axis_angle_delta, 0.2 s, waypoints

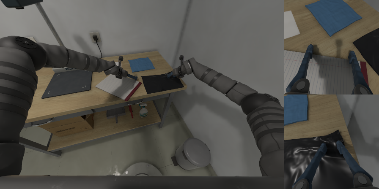R 765 -246 21, 64 14 -76, 21 -98 0, 36. L 760 113 21, 62 -33 -71, -47 -88 0, 124. Camera 98 1 525, 67 0 -74, 0 -100 0

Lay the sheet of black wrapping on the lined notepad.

right position: 0.0 -0.1 1.6; rotation: -0.32 0.92 -0.22 0.5; gripper: 3.6
left position: 0.0 -0.2 2.1; gripper: 8.4
